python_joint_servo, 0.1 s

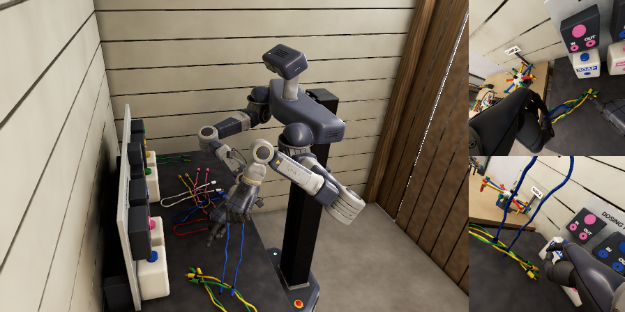R joints -27 77 -99 76 19 -67 91, 394 300 128, 28 21 -94, 78 52 35, 0, tips 33 78 95, 29 110 121, 6 41 64, -10 38 59, -22 37 54. L joints 94 90 -57 114 81 -105 50, 345 422 315, -15 -10 -98, -79 -58 18, 0, tips 18 -37 106, 19 -55 108, 6 -44 65, -10 -42 57, -22 -41 52. Torso joints 605. Base. Camera 567 1184 1014, -22 -83 -51, -97 24 2
right.servo_j([-0.467, 1.342, -1.731, 1.334, 0.340, -1.178, 1.593])
right.gripper.move(0.000)
right.move_thumb(0.033, 0.078, 0.095)
right.move_index(0.029, 0.110, 0.121)
right.move_middle(0.006, 0.041, 0.064)
right.move_ring(-0.010, 0.038, 0.059)
right.move_little(-0.022, 0.037, 0.054)
left.servo_j([1.643, 1.567, -0.988, 1.982, 1.407, -1.830, 0.872])
left.gripper.move(0.000)
left.move_thumb(0.018, -0.037, 0.106)
left.move_index(0.019, -0.055, 0.108)
left.move_middle(0.006, -0.044, 0.065)
left.move_ring(-0.010, -0.042, 0.057)
left.move_little(-0.022, -0.041, 0.052)
torso.move(0.605)
base.move(0.000, 0.000, 0.000)

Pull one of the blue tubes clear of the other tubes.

right.servo_j([-0.598, 1.296, -1.744, 1.167, 0.296, -1.120, 1.625])
right.move_thumb(0.033, 0.079, 0.095)
left.servo_j([1.641, 1.570, -0.984, 1.980, 1.410, -1.832, 0.873])
left.move_thumb(0.018, -0.042, 0.104)
left.move_index(0.020, -0.051, 0.105)
left.move_little(-0.021, -0.040, 0.053)
torso.move(0.604)
